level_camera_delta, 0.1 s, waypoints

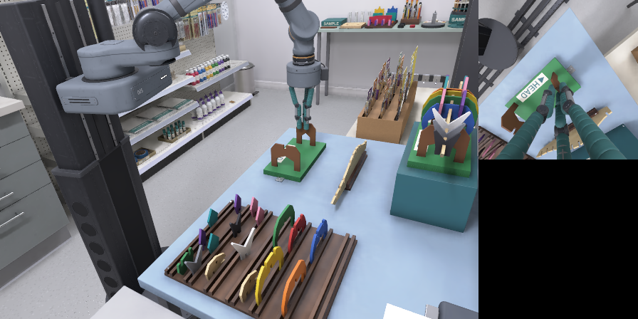R 167 453 988, 0 100 1, 51 -1 86, 11. Base. Camera 1342, -5 49 87, 100 9 0

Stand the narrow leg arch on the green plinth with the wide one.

R500500500500500500510 B500500500
